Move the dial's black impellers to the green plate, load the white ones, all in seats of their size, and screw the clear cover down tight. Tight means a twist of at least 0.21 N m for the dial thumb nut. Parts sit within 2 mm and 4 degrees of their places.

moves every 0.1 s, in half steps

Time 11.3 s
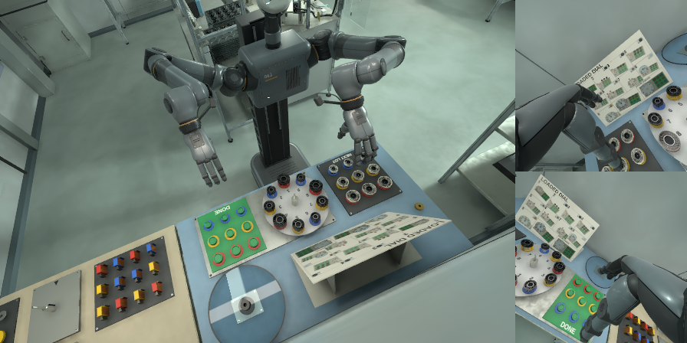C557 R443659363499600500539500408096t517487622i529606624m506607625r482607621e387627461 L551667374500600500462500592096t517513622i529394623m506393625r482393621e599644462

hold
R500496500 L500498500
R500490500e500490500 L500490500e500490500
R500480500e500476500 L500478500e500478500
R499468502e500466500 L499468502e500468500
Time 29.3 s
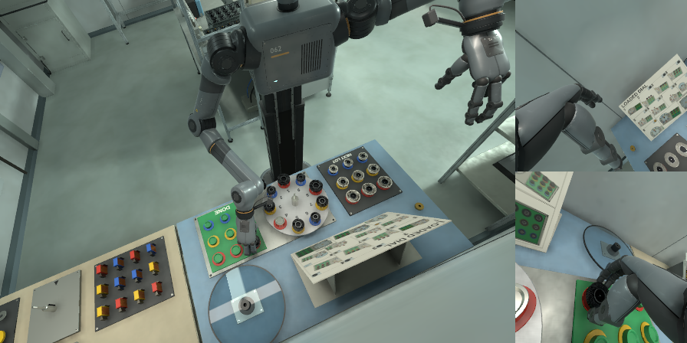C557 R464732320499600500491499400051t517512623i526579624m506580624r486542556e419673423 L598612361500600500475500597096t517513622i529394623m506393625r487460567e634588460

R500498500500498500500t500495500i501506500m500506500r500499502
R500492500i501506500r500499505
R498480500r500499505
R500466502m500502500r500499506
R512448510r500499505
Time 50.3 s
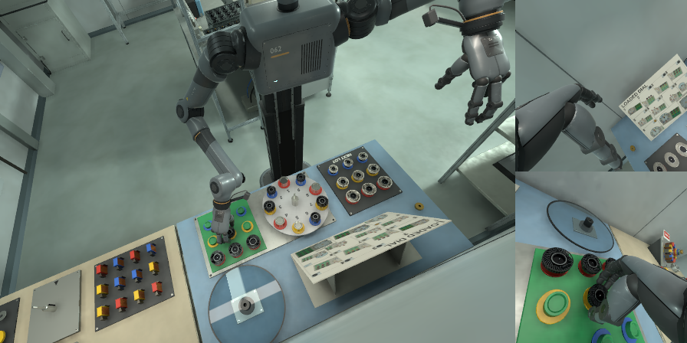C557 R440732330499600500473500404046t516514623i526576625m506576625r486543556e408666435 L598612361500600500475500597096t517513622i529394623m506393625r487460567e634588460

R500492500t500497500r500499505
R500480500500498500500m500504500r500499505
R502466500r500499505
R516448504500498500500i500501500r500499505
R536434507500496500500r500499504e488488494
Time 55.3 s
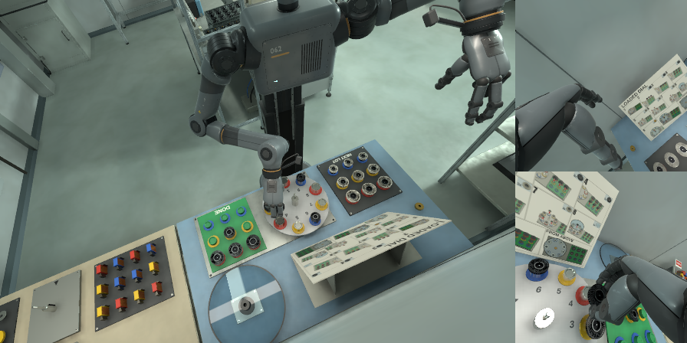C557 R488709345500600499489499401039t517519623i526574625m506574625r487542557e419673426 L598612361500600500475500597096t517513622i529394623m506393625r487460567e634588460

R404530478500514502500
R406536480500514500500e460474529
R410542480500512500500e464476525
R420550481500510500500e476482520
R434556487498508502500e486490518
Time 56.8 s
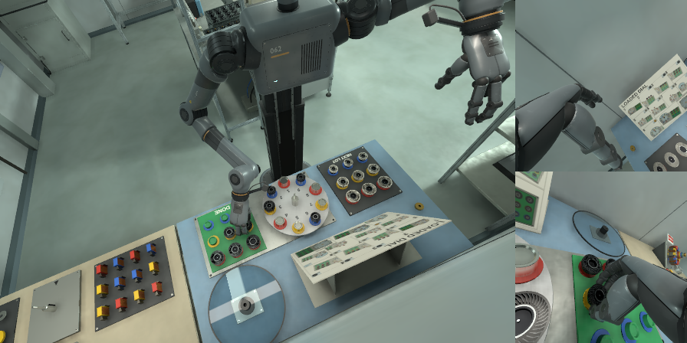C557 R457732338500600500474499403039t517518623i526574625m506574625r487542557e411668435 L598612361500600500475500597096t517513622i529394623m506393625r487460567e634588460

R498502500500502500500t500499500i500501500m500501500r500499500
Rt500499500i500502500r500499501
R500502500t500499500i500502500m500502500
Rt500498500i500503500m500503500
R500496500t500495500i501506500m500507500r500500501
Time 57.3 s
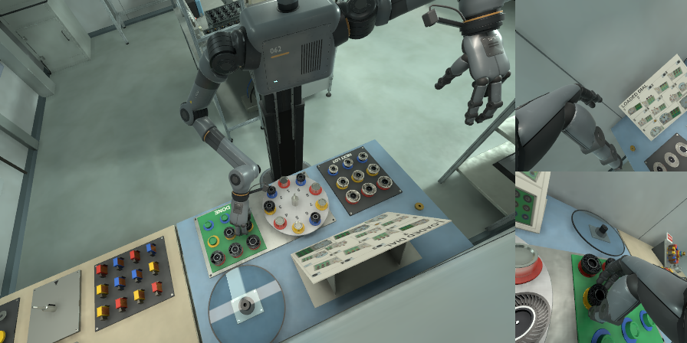C557 R457732338500600500473499404044t516516624i526576625m506576625r487542557e411669435 L598612361500600500475500597096t517513622i529394623m506393625r487460567e634588460

R500492500500498500500t500495500r500499505
R500484500r500498506
R500474500r500499506
R506456504r500500504
R516440510500502500500r500500503e492492496
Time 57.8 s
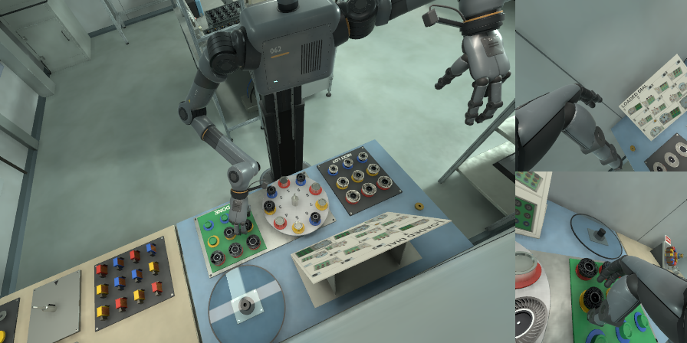C557 R457726338500600500474499403054t516511624i527582625m506582625r487540565e409667435 L598612361500600500475500597096t517513622i529394623m506393625r487460567e634588460

R536436521500506500500t501500500e504502496
R559442533500508500500e520516498
R573458543500508500500e532526497
R579476549500508502500e540530497
R571498543
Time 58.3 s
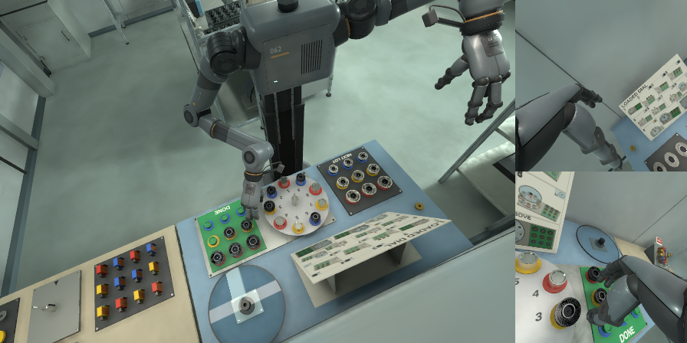C557 R473713348499600499468499405054t517511624i527582625m506582625r487540566e415672435 L598612361500600500475500597096t517513622i529394623m506393625r487460567e634588460

R555518533502502500500
R532526521502502498500
R512524510
R502516504
hold
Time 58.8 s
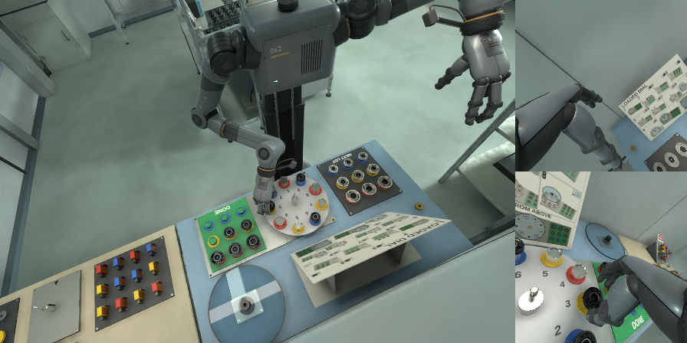C557 R481718353499600499466499406054t517511624i527582625m506582625r487540566e420675436 L598612361500600500475500597096t517513622i529394623m506393625r487460567e634588460

hold
hold
R500514498500498500500t500505500i500495500m500495500
R500528498
R500522500t500505500i500495500m500495500
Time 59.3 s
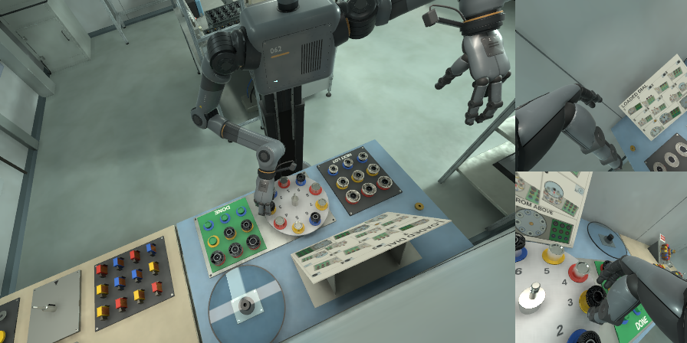C557 R481722353500600500467499406046t517515624i526577625m506578625r487540566e420675436 L598612361500600500475500597096t517513622i529394623m506393625r487460567e634588460

R500510502t500504500i500495500m500494500
R500504502t500504500i499494500m500494500
Rt500504500i499494500m500494500
Rt500502499i500499499m500499499
Rt500507499i500497499m500497498r500500499
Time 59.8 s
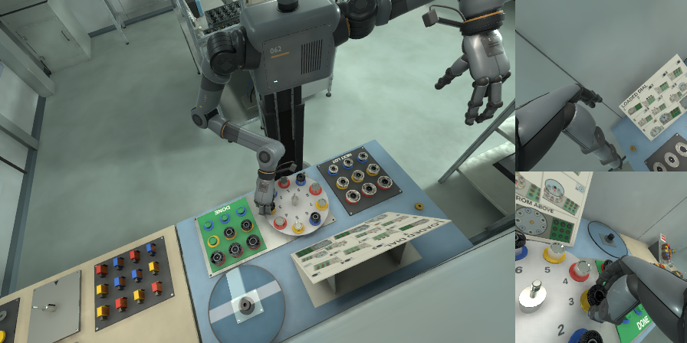C557 R481722353500600500467499406041t517516623i526574625m506574625r487540566e420675436 L598612361500600500475500597096t517513622i529394623m506393625r487460567e634588460

Rt501513498i500495499m500495498r500500497
R500498500t501513498i500494499m500494498
R500486500t501513498i499493499m500493499r500500497
R496472496t501513498r500500497
R476464486500498500500e480488492
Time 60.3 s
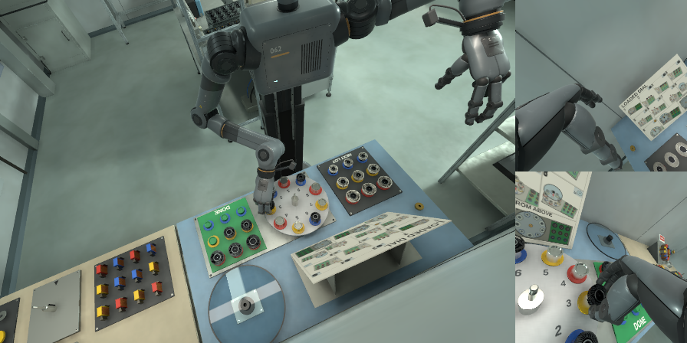C557 R480718352500600500467500405039t517518623i526573625m506574625r487540562e420675436 L598612361500600500475500597096t517513622i529394623m506393625r487460567e634588460

R452460475m500493498r500500497e466478491
R427470463500498500500e458472497
R411486456500498500500r500501497e454466503
R403498454500496500500e456464503
R403506454e458464503
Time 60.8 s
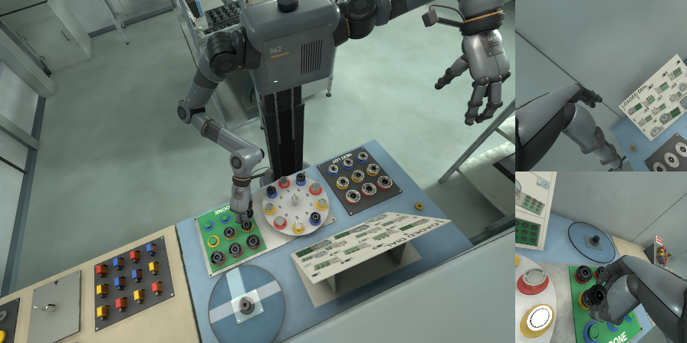C557 R458714341500600500470500405039t517518623i526573625m506573625r487541558e409667436 L598612361500600500475500597096t517513622i529394623m506393625r487460567e634588460

R405512452498496502500r500501499e464466501
R407516452498496502500e470468499
R407522454500496500500
R407528456500496500500
R415534459
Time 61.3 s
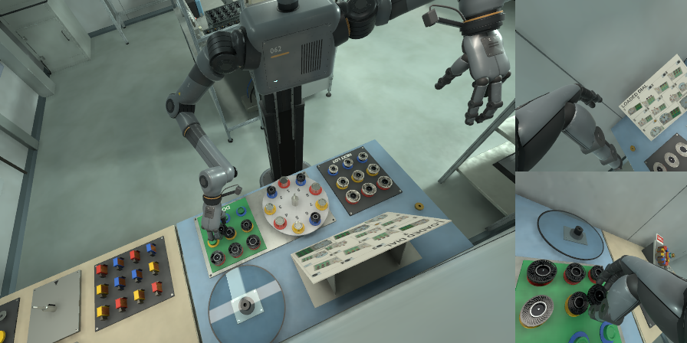C557 R433720328499600500474500403039t517518623i526573625m506573625r487542557e401659434 L598612361500600500475500597096t517513622i529394623m506393625r487460567e634588460

R425540463498498500500
R448544475
R472544486
R490538496
R498526500
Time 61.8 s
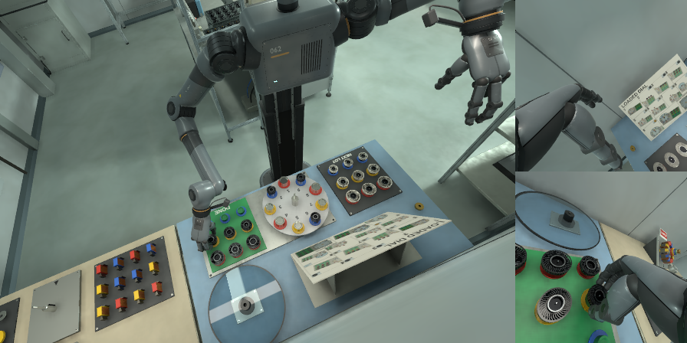C557 R423731323500600500475500403039t517518623i526573625m506573625r487542557e402660431 L598612360500600500475500597096t517513622i529394623m506393625r487460567e634588460

R502514502
hold
hold
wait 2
Rt501510499i500495499m500495499r500501499
R500502500500502500500t500503500i500498500m500498500r500501500
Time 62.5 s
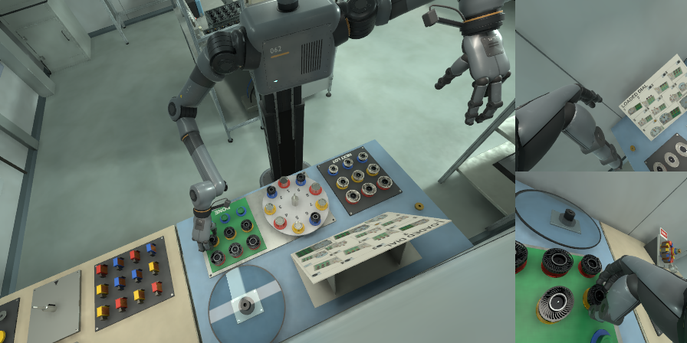C557 R423732323500600499475499403039t517518623i526573625m506573625r487542557e403661432 L598612361500600500475500597096t517513622i529394623m506393625r487460567e634588460

Rt500499500i500501500m500501500r500499500
Rt500499500m500501500r500499501
Rt500498500i500502500m500502500
R500500500t500498500i500503500m500502500
R500496500t500495500i501507500m500506500r500500501
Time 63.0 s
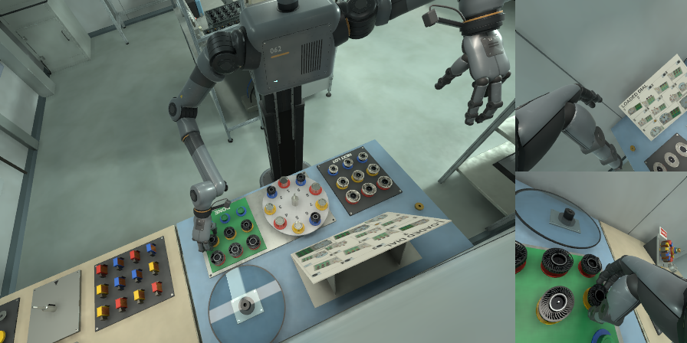C557 R423732323500600499474499404044t517515624i526576625m506576625r487542558e403661432 L598612361500600500475500597096t517513622i529394623m506393625r487460567e634588460

R500492500500498500500t500496500m500506500r500499505
R500480500t500498500r500499505e486484496
R502468500r500499506
R522456502r500500505
R548448505
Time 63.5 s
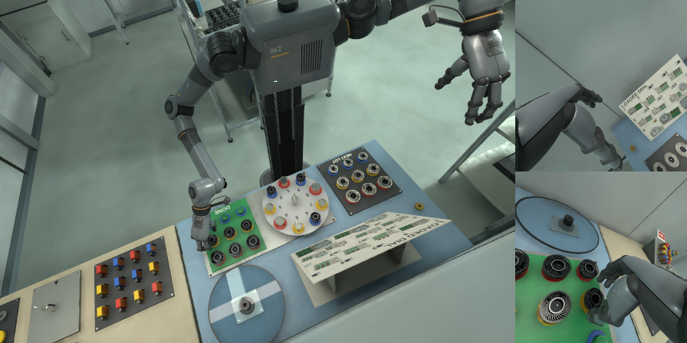C557 R425725323500600499475499403053t517512624i527582625m506582625r487540565e400658432 L598612361500600500475500597096t517513622i529394623m506393625r487460567e634588460

R576452511r500500502
R598464514
R606474516e526526480
R608480516
R608484514
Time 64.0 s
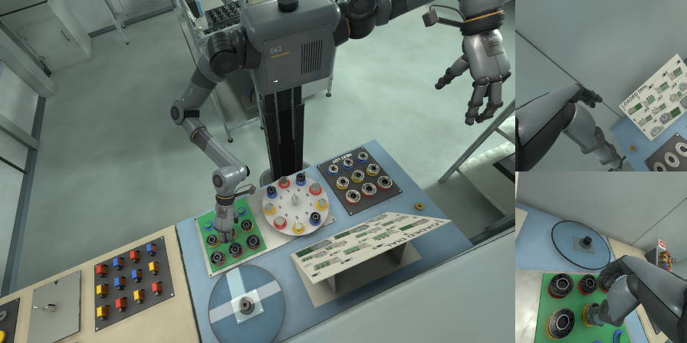C557 R450716328499600499474499403053t517512624i527582625m506582625r487540567e406664428 L598612361500600500475500597096t517513622i529394623m506393625r487460567e634588460

R610486514
R610488516
R610488518e553530465
R608492518e557528463
R610496516e565528465
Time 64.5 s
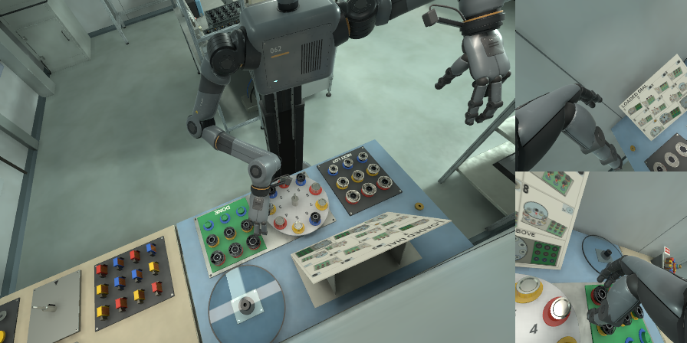C557 R481712332499600499474499403053t517512624i527582625m506582625r487540567e421673419 L598612361500600500475500597096t517513622i529394623m506393625r487460567e634588460

R610498516e571526465
R608498516e573522467
R608502518e575518471
R608506518
R598512516
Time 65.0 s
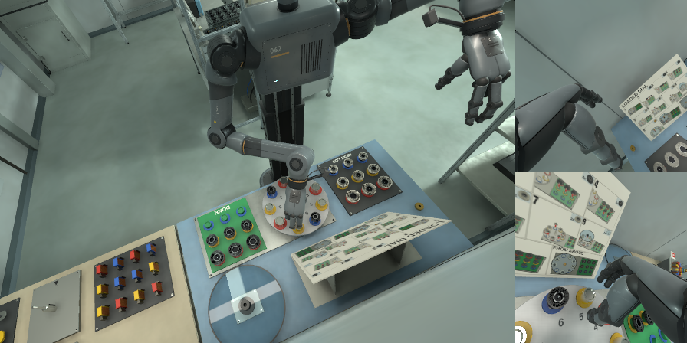C557 R511713337499600499474499403053t517512624i527582625m506582625r487540567e442679411 L598612361500600500475500597096t517513622i529394623m506393625r487460567e634587460

R582518515
R554520509
R528520506
R510512502
hold
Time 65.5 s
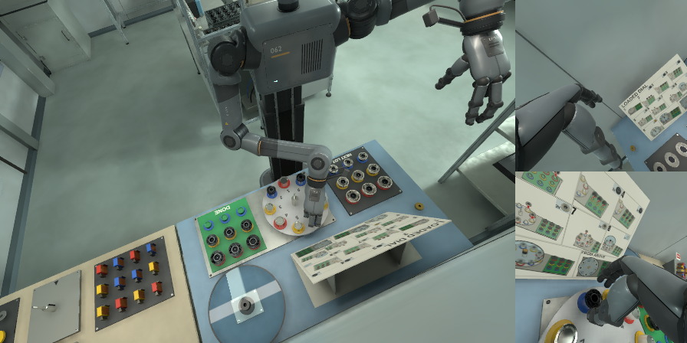C557 R524718339499600499474499403053t517512624i527582625m506582625r487540567e452680409 L598612361500600500475500597096t517513622i529394623m506393625r487460567e634587460

R500500500
hold
R500502500t500503500i500497500m500497500
R500508500500498500500t500505500i500495500m500495500
R500516500t500505500m500495500
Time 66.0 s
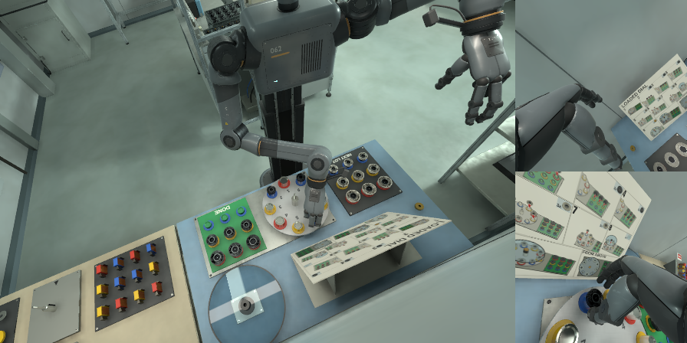C557 R524719339499600499475499403047t517515624i526578625m506578625r487540567e452680409 L598612361500600500475500597096t517513622i529394623m506393625r487460567e634587460

R500518500500498500500t500504500i500495500m500494500
R498516502t500504500i500495500m500494500
R498512500t500504500i500495500m500494500
R500506500t500504500i500495500m500494500
Rt500504500i500495500m500494500
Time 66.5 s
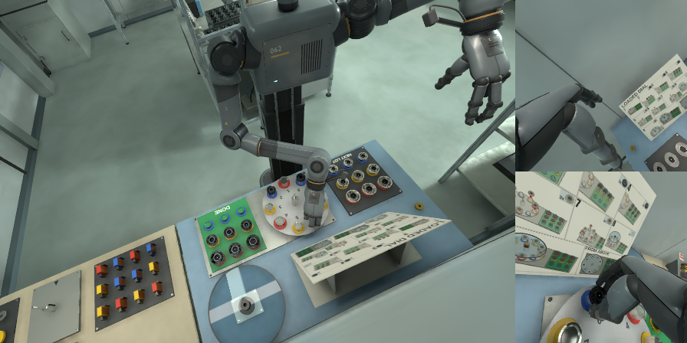C557 R524722339499600499476499403034t517520624i526571625m506570625r487540567e452680410 L598612361500600500475500597096t517513622i529394623m506393625r487460567e634587460

Rt500501500i500495500m500499500
Rt500502500i500499500m500498499
Rt501507499i500497499m500496498r500500499
Rt501510498i500496499m500494498r500500497
R500498500
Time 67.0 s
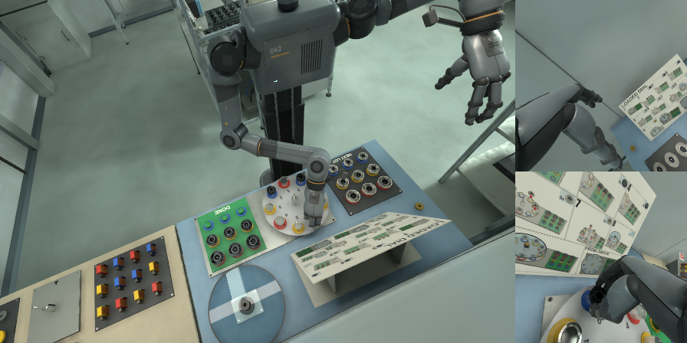C557 R524722339499600499476499403031t517521624i526570625m506569625r487540565e452680410 L598612361500600500475500597096t517513622i529394623m506393625r487460567e634587460

R500488500t500510498i500495499m500494498r500500497e498498492
R496474500r500500497e494498492
R470464503r500500497e476498502
R440462505r500500497e452498515
R414472507500498500500e430496525
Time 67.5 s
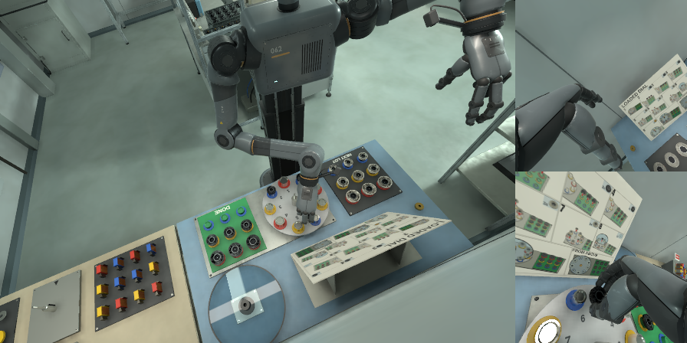C557 R516714340499600499476499403031t516521623i526569625m506569625r487540560e446680410 L598612360500600500475500597096t517513622i529394623m506393625r487460567e634588460

R398484510t501512498i500494499m500493498r500501497e417492535
R392494510500498500500t501513498e413484542
R392500508m500492498r500501498e413476546
R392504510500498502500t502514497r500501498e415470548
R392508510500496502500i500494498r500501499
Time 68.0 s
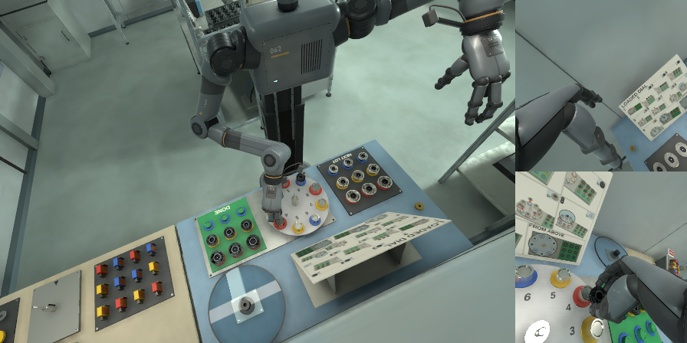C557 R486714343499600499478499402031t517522624i526569625m506568625r487542557e422674422 L598612360500600500475500597096t517513622i529394623m506393625r487460567e634587460

R392510510500496500500r500501499
R392512510
R392516510500498500500
R394518512500496502500e437440547
R394522512
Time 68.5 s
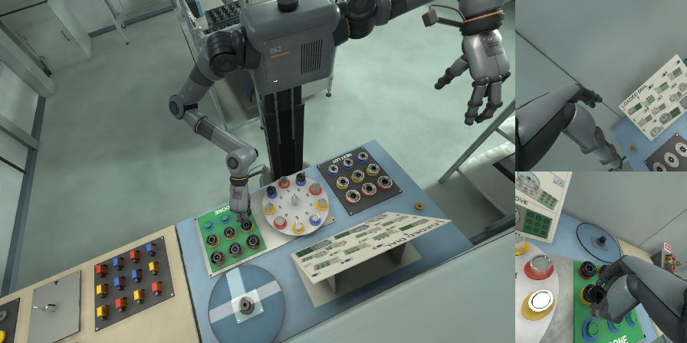C557 R456718345499600499482499402031t517522623i526569624m506568625r486543556e402661437 L598612361500600500475500597096t517513622i529394623m506393625r487460567e634588460

R396524510500498500500
R402530510
R412534510
R436540507
R460542505
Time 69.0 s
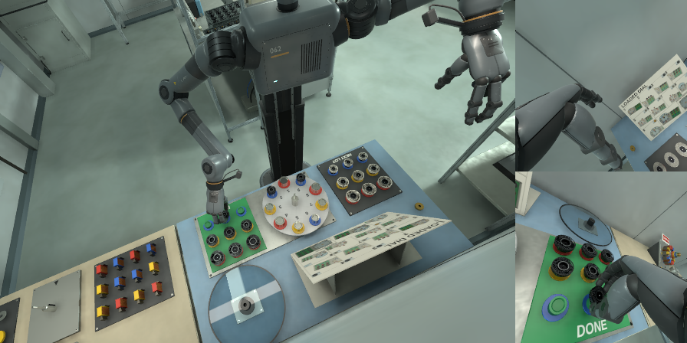C557 R434727347500600499483499402031t517522623i526569624m506568625r486543556e395650447 L598612361500600500475500597096t517513622i529394623m506393625r487460567e634588460

R482536502t500513497e504506500
R498528500t500509498i500496499m500494498e504506496
R502514500500498500500e504506498
hold
Rt500511498
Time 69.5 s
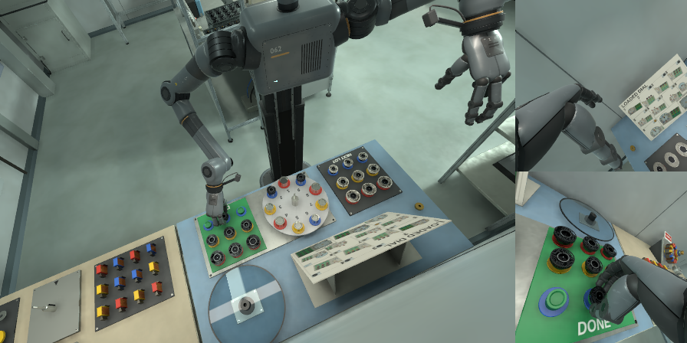C557 R433732347500600499483499401031t517521623i526569624m506568625r486543556e396651447 L598612361500600500475500597096t517513622i529394623m506393625r487460567e634588460

hold
Rt500508499i500497500m500496499
R500502500500502500500t500502500i500499500m500499500
Rt500499500i500501500m500501500
R498502500500502500500t500499500i500501500m500501500
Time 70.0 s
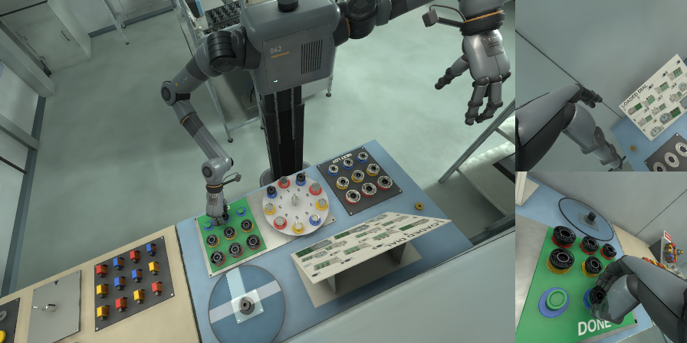C557 R433732347500600499483499402034t516520623i526570624m506570625r486543556e396652447 L598612361500600500475500597096t517513622i529394623m506393625r487460567e634588460

Rt501498500i500502500m500502500
Rt501498500i500503500m500502500
Rt500494500i501506500m500507500r500499502
R500496500500498500500t500496500m500507500r500499505
R500492500t500498500i500504500r500497506
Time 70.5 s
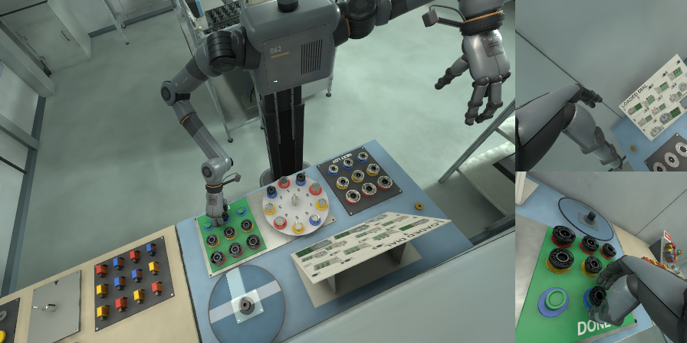C557 R433732347500600499483499401045t517515623i526576624m506577625r487542560e396652447 L598612361500600500475500597096t517513622i529394623m506393625r487460567e634588460

R500482500r500498506
R504470502r500499505
R522454508r500500504
R542444517
R569452529e500500504
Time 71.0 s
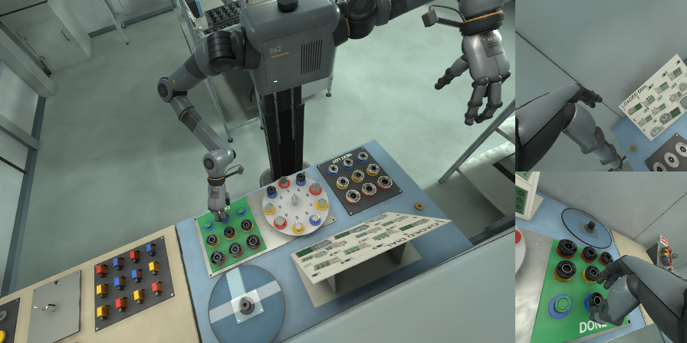C557 R439721350499600499483499401046t517515623i526577624m506578625r487540566e395648448 L598612360500600500475500597096t517513622i529394623m506393625r487460567e634588460

R589464538
R597472540
R599478542
R601482542e534546491
R601486544
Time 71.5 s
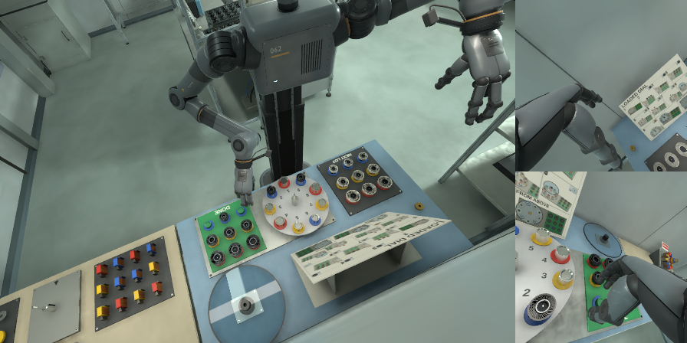C557 R466714362499600499483499402046t517515623i526577624m506578625r487540566e401658448 L598612361500600500475500597096t517513622i529394623m506393625r487460567e634588460

R601488544
R601492544
R601494544e562552485
R603498544e566550483
R601502544e572546487
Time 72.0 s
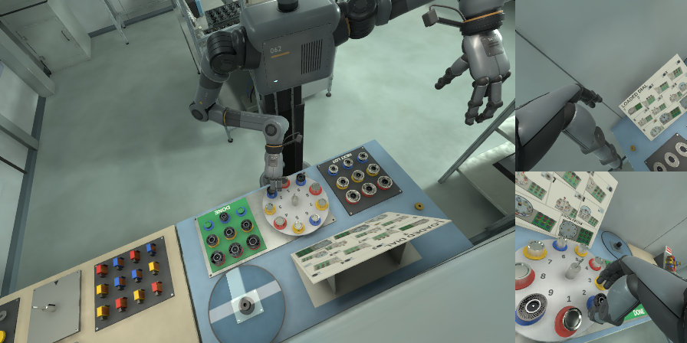C557 R494713375499600499483499402046t517515623i526577624m506578625r487540566e418673445 L598612361500600500475500597096t517513622i529394623m506393625r487460567e634588460

R599506542e576542491
R591512538e570534493
R577518535
R550522523
R524522512
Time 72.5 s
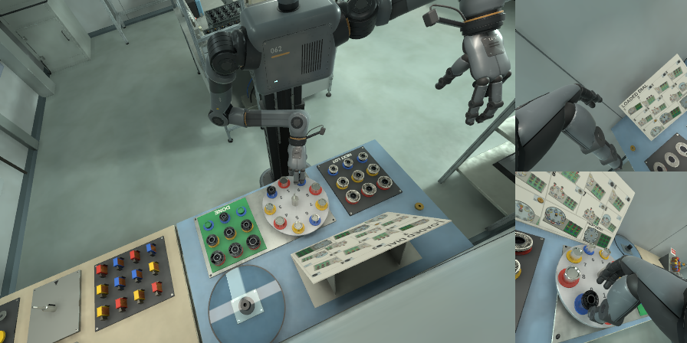C557 R514717383499600499483499402046t517515623i526577624m506578625r487540566e435681443 L598612361500600500475500597096t517513622i529394623m506393625r487460567e634588460

R508514506
hold
hold
hold
R500514500500498500500t500503500i500498500m500496499
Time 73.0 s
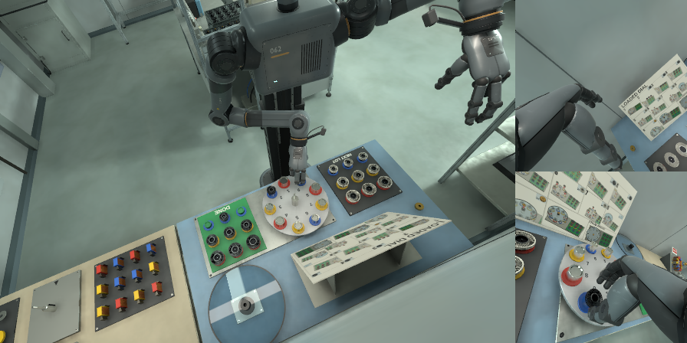C557 R514719384499600499483499401046t517515623i526577624m506578625r487540566e436681444 L598612361500600500475500597096t517513622i529394623m506393625r487460567e634588460

R500528500500496500500t500505500i500496500m500494499
R498524500t500505500i500496500
R498510500t500504500i500496500m500495500
Rt500504500i500496500m500496500
R500500500t500504500i500496500m500496500
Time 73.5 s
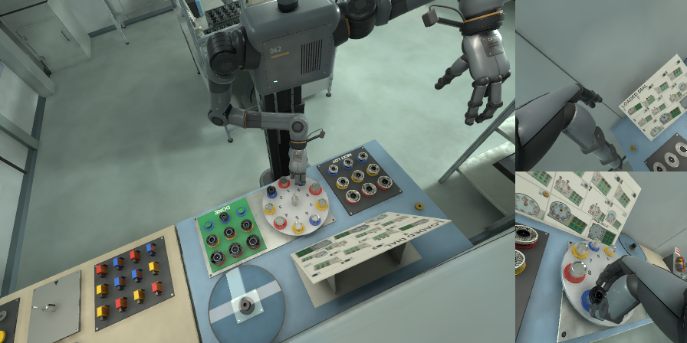C557 R514723384499600499484499401034t517521624i526571624m506570624r487540566e435681444 L598612361500600500475500597096t517513622i529394623m506393625r487460567e634588460

Rt500499500i500496500m500501500
Rt500502500i500500501m500499500
Rt501508499i500498500m500497499r500500499
Rt501513498i500496499m500494499r500500497
R500490500t501509498i500496499m500496499
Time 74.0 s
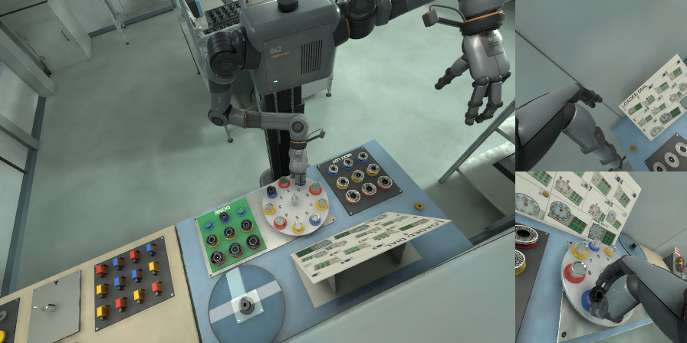C557 R514722384499600499484499401031t517523624i526571625m506570625r487540564e435681444 L598612361500600500475500597096t517513622i529394623m506393625r487460567e634588460

R496476498t500510498i500494499m500494499r500500497
R480464490r500500497
R460460481r500500497e470490495
R435470469t501510498m500494498r500500497e450482495
R415484461t501511498r500500497e436472501
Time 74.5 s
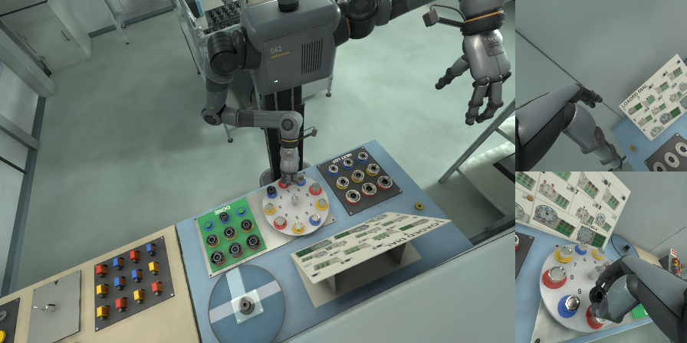C557 R503714379499600499484499401031t516522623i526570625m506570625r487540560e428679443 L598612361500600500475500597096t517513622i529394623m506393625r487460567e634588460

R407494460t501512498m500493498e430464507
R407502460500502500500t501513497i500493498r500501498e432458507
R407508460e434454507
R409510460t502514497r500501499
R409514460m500493498r500501499
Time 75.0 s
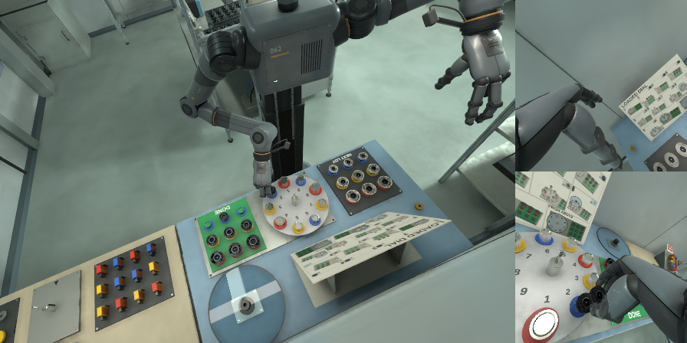C557 R478715367500600500484500401031t517522623i526570624m506570625r487541557e410667445 L598612361500600500475500597096t517513622i529394623m506393625r487460567e634588460

R409520460
R409524462e456452505
R411528462e462456501
R419532465e472466500
R431538471e482478500
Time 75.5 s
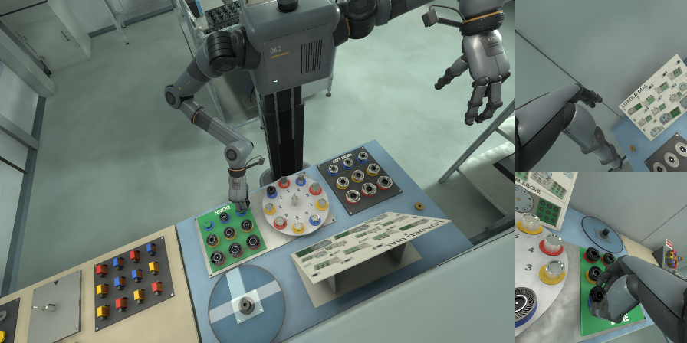C557 R455723357500600500484500401031t517522623i526570624m506569625r487542557e399655447 L598612361500600500475500597096t517513622i529394623m506393625r487460567e634588460

R454542481e496494500
R476542490e506506500
R490534496e508510500
R498524500
R502512502
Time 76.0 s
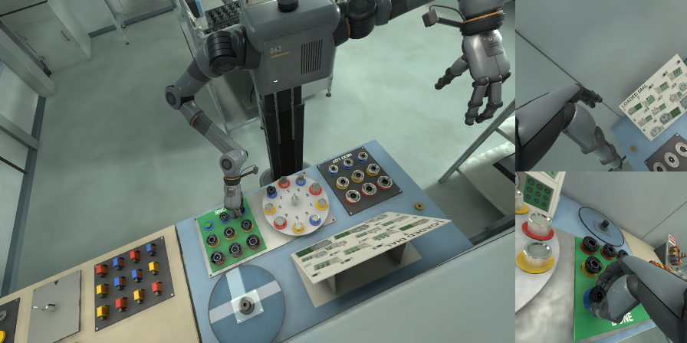C557 R450732355500600500484499401031t517522623i526569624m506569625r487542557e399656446 L598612361500600500475500597096t517513622i529394623m506393625r487460567e634587460

hold
R500502500
hold
Rt501510498i500496499m500495498r500501500
R500502500500502500500t500504500i500499500m500498500
R498502500500504500500t500499500i500501500m500501500r500499500
